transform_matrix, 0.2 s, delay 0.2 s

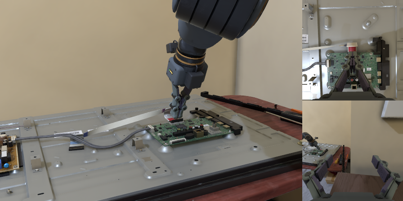R 614 -246 361, 64 76 -12, 77 -64 1, 106. L 585 482 74, 30 26 -92, 65 -76 0, 0. Camera -171 299 325, 91 30 -28, 31 -95 -2
right matrix: 0.071 0.765 0.640 0.614 0.096 -0.643 0.759 -0.246 0.993 0.008 -0.119 0.361; gripper: 0.106
left matrix: 0.693 0.655 0.302 0.585 0.601 -0.756 0.259 0.482 0.398 0.002 -0.917 0.074; gripper: 0.000

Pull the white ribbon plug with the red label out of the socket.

right matrix: 0.070 0.765 0.640 0.613 0.096 -0.644 0.759 -0.246 0.993 0.008 -0.118 0.362
left matrix: 0.686 0.655 0.317 0.583 0.595 -0.756 0.272 0.481 0.418 0.002 -0.908 0.079
